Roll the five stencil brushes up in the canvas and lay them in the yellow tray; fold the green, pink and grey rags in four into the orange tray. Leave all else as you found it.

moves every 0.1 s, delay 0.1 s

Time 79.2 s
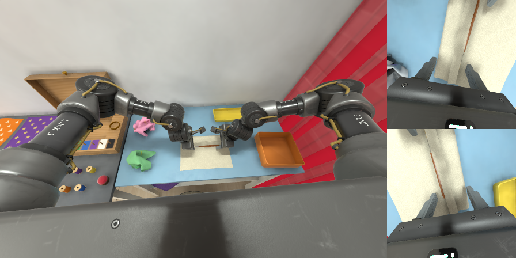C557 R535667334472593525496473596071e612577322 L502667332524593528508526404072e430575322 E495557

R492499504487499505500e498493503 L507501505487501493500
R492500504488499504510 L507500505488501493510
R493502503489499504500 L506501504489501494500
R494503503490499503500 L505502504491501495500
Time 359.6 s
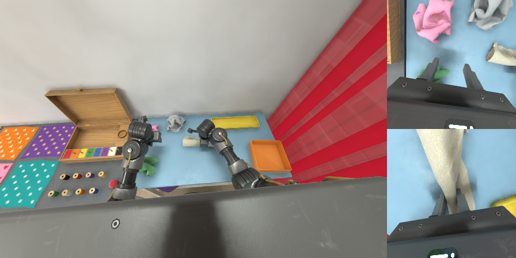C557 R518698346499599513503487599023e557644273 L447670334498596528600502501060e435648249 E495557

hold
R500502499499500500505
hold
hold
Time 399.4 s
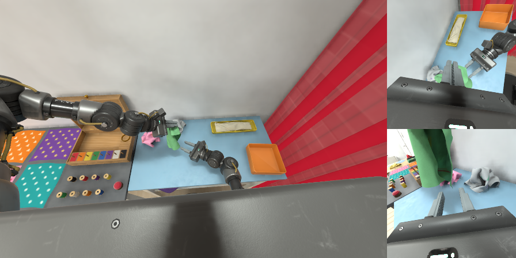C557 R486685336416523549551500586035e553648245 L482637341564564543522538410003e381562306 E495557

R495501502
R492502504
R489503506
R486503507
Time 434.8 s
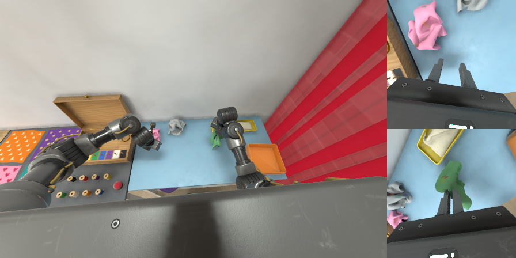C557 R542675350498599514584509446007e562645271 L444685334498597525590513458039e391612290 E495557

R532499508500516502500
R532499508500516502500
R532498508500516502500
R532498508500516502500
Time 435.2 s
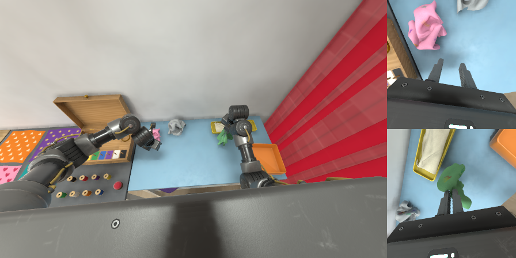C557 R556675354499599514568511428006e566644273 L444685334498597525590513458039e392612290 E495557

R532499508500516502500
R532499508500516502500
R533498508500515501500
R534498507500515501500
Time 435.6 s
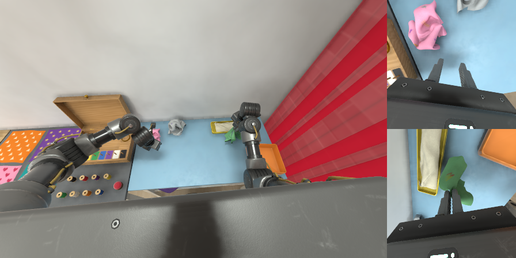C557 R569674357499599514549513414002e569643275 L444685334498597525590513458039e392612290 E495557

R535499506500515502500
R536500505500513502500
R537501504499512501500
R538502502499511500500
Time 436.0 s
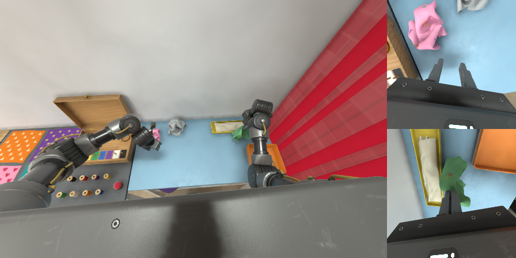C557 R584674360499599514530513405002e574642279 L444685334498597525590513458039e392612290 E495557

R540502502499510500500
R541502502499510500500
R539502501499510501500
R538502501499509501500
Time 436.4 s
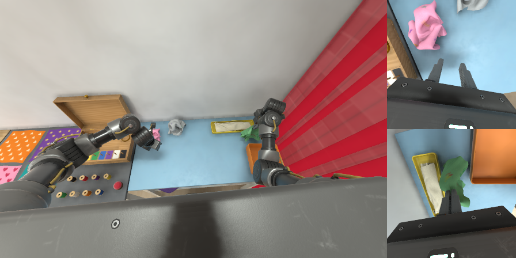C557 R600675361500599512515512402002e580639282 L444685334498597525590513458039e391612290 E495557

R535501501499508500500
R528501501499507500500
R520501501500506500500
R512500501 L500500500
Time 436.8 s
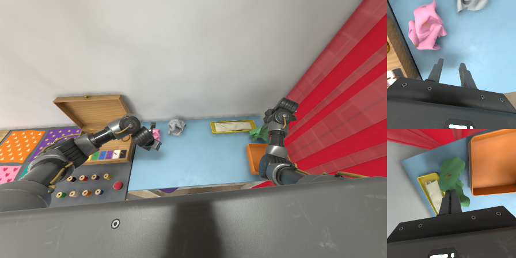C557 R615676361500599510502510401002e585636286 L444685334498597525590513458039e391612290 E495557

R507500500
R502500500500501500500
hold
hold
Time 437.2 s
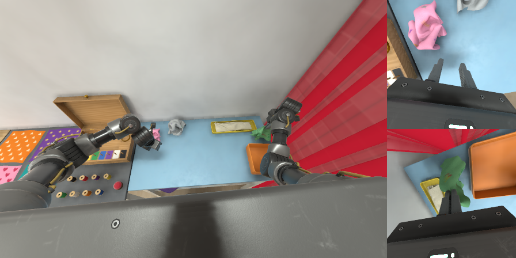C557 R619676362500599511499511401002e587636287 L444685334498597525590513458039e392612290 E495557

hold
R500500499
hold
hold
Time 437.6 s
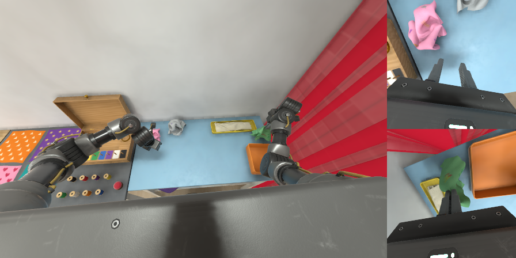C557 R618676362500599511499511401002e587636287 L444685334498597525590513458039e392612290 E495557

hold
hold
hold
hold
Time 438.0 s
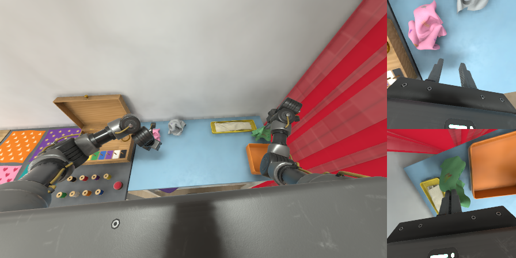C557 R618676362500599511499511401002e587636287 L444685334498597525590513458039e392612290 E495557

hold
R500500500
R500501500
R500504499
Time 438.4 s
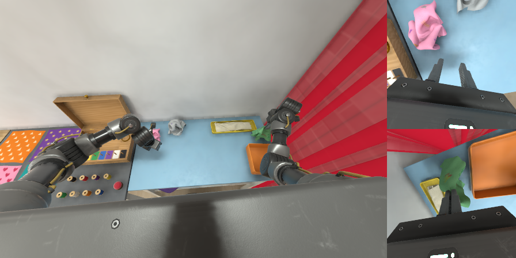C557 R618676362500599511499511401002e586636287 L444685334498597525590513458039e392612290 E495557

R500507497
R500511496
R500513495
R500514494
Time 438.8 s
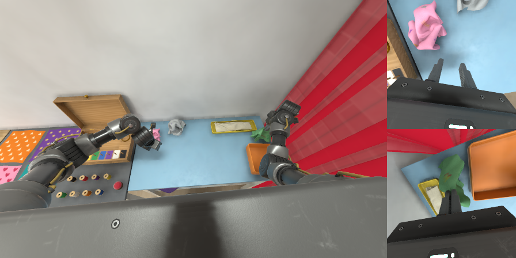C557 R618680360500599510499510401002e586636286 L444685334498597525590513458039e392612290 E495557

R500513493
R500513491501500500500
R500512490
R500512489501500500500
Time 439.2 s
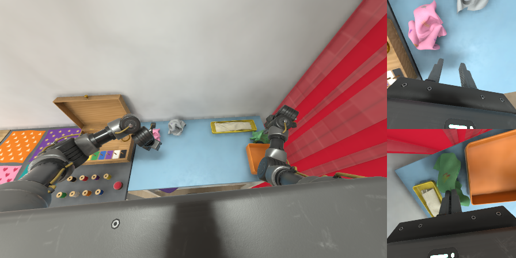C557 R618686357500599511499511401002e584638283 L444685334498597525590513458039e392612290 E495557

R500511489501500499500
R499511488501500499500
R500510489502500500500
R500509488
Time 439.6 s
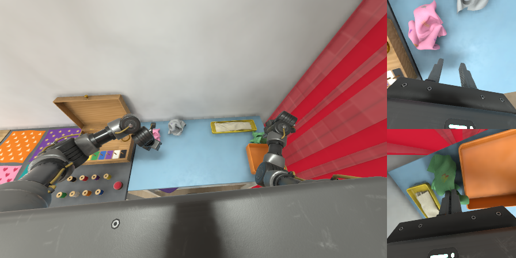C557 R618690353501599513499513401002e581641278 L444685334498597525590513458039e392612290 E495557

R500507487501500500500
R500505485501500500500
R500503484501500500500
R500501485501500500500
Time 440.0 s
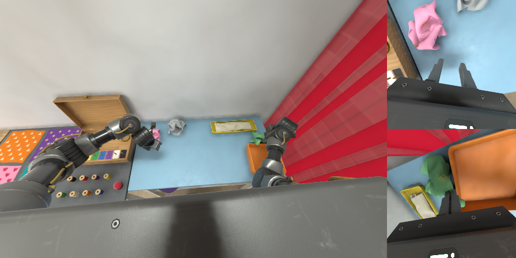C557 R618693347500599515499515401002e578643273 L444685334498597525590513458039e392612290 E495557

R499502485501500500500
R499502484501500500500
R500501485501500500500
R500501487
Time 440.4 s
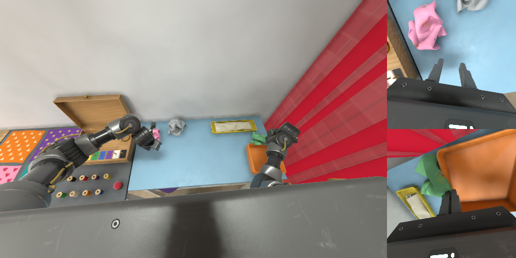C557 R618694340500599516499516401002e575645268 L444685334498597525590513458039e392612290 E495557

R500501490
R500501494
R500500497
R500500499
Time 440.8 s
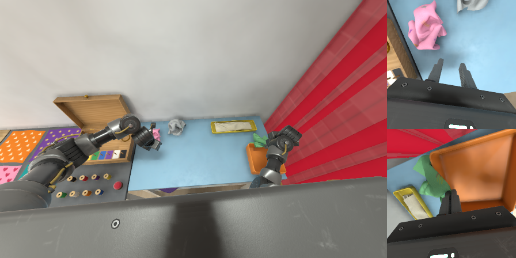C557 R618694337500599517499517401002e574646265 L444685334498597525590513458039e392612290 E495557

hold
R500500500501500500500
hold
hold
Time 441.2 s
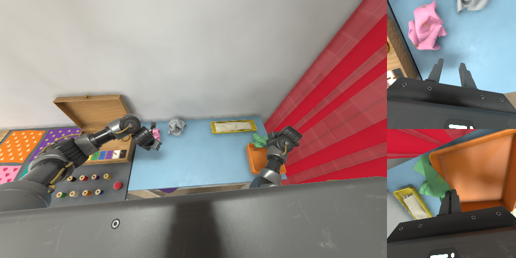C557 R618694336500598517499517402002e573646264 L444685334498597525590513458039e392612290 E495557

hold
R500500499
R500500498
R500501495
R500502491
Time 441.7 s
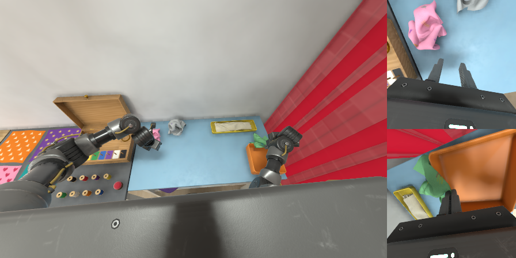C557 R618694336500598518499518402002e573647264 L444685334498597525590513458039e392612290 E495557

R499503487
R499504484
R500504482
R500504482
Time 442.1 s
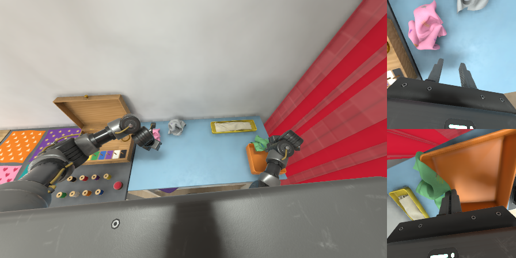C557 R618695330500598518499518402002e571647261 L444685334498597525590513458039e392612290 E495557

R500505482
R500506483
R500508484
R500509484
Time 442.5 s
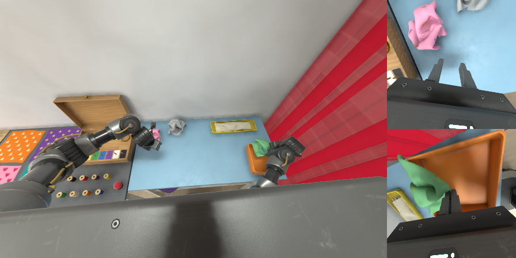C557 R618698323500598518499518402002e567648256 L444685334498597525590513458039e392612290 E495557

R500510485
R499511486
R500512487
R500513487
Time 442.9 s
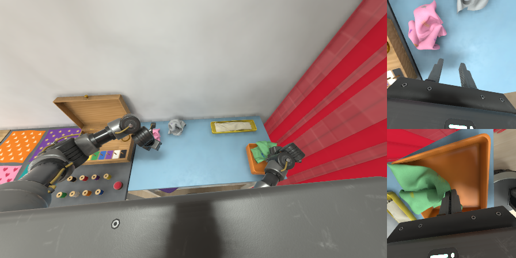C557 R618702317500598518499518402002e563649253 L444685334498597525590513458039e392612290 E495557

R500514488
R500514489
R500512492
R500509494
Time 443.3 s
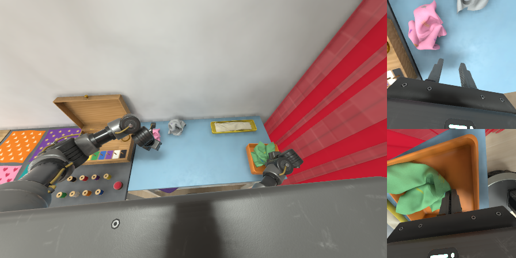C557 R618708312500598518499518402002e559648253 L444685334498597525590513458039e392612290 E495557

R500505497
R500503498
R500501499
hold
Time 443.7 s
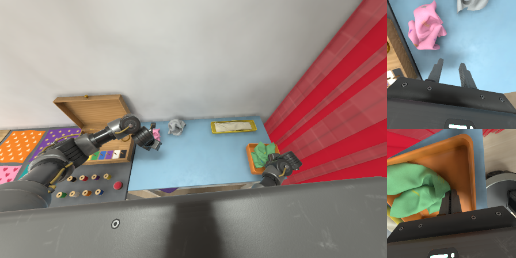C557 R618710311500598518499518402002e558648253 L444685334498597525590513458039e392612290 E495557

hold
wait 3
Re499499506
Re498498511
Re499498513
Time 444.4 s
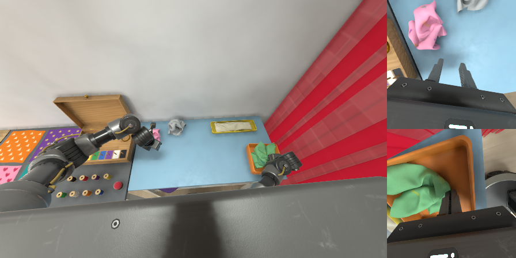C557 R618710311500598518499518402002e558648254 L444685334498597525590513458039e392612290 E495557

Re500498512
Re501497514
Re501497516
Re501496518
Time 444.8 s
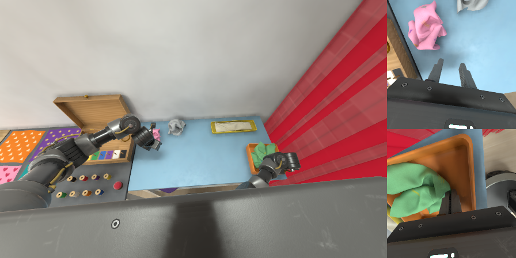C557 R618710311500598518499518402002e557647259 L444685334498597525590513458039e392612290 E495557

Re501495520
Re500494522
Re499492525
Re499491527
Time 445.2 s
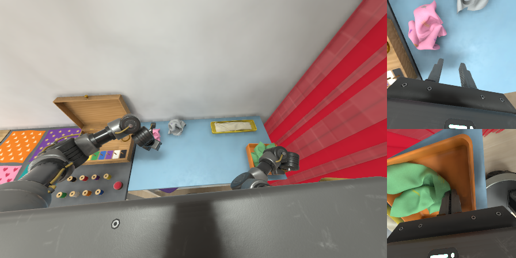C557 R618710311500598518499518402002e556645268 L444685334498597525590513458039e392612290 E495557

Re498489530
Re498486532
Re498484534
Re499482535
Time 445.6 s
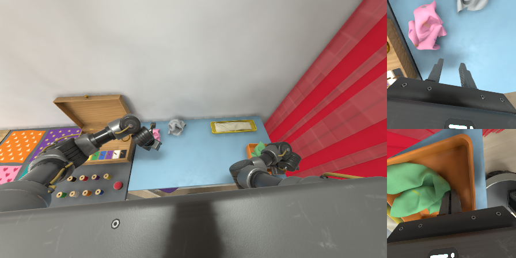C557 R618710311500598518499518402002e555640281 L444685334498597525590513458039e392612290 E495557

R501500500e501480535
Re503477536
Re505476535
Re507475534
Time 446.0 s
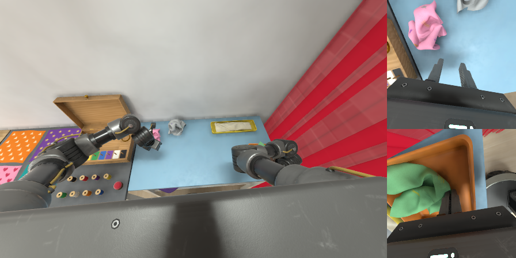C557 R618710311500598518499518402002e555632295 L444685334498597525590513458039e392612290 E495557

Re509474532
R500499500e510477527
R499498500e506486515
R500494501
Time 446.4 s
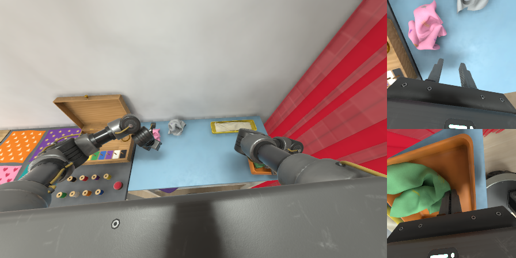C557 R618710311500598518499518402002e559621308 L444685334498597525590513458039e392612290 E495557

R500487504
R500479507
R500472509501500500500e503483516
R501467510e508472525
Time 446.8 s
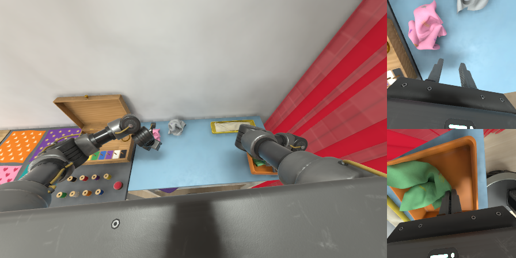C557 R618704313500598518499518402002e559618311 L444685334498597525590513458039e392612290 E495557

R500462512501500500500e511462530
R499461513502500501500e513456530
R497461513502500501500e513455527
R494463513503499502500e507465520
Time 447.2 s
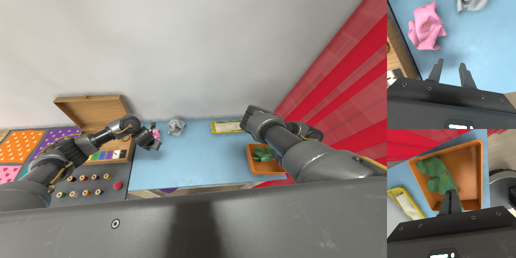C557 R618688318501598521499521402002e563604322 L444685334498597525590513458039e392612290 E495557

R489466514504498503500e504472514
R484467516506498504500e507464515
R480470517508498505500e511455517
R477471517509497505500e515452515 L500500500
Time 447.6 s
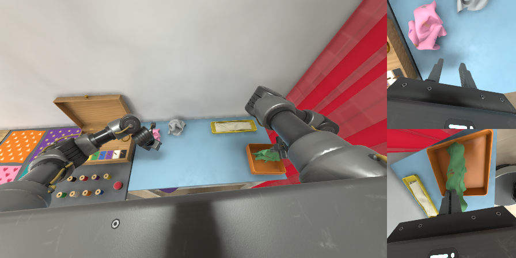C557 R612673324496596528501528404002e565589330 L444685334498597525590513458039e392612290 E495557

R476470517509496505500e515453512
R475470518509496506500e515453510
R473473518508496506500e512457506
R471477517507497505500e503466503
